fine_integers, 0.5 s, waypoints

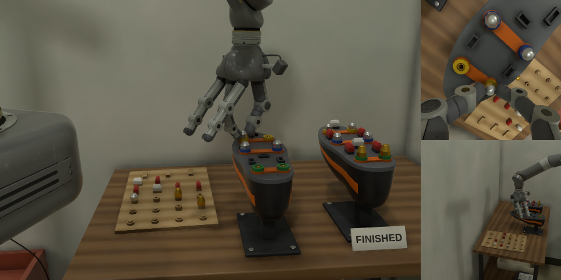R 654 -78 180, -6 3 -100, -90 44 6, 14, tips 0 -20 176, 30 121 160, 0 17 178, -30 121 160. Base. Camera -159 -379 427, 86 40 -30, 41 -91 -3
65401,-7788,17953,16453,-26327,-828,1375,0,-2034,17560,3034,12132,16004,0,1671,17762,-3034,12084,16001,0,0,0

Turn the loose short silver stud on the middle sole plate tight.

65426,-7763,17953,8075,-30149,-957,0,0,-1674,17420,3034,11458,16525,0,1322,17633,-3034,11080,16736,-7,-1,0
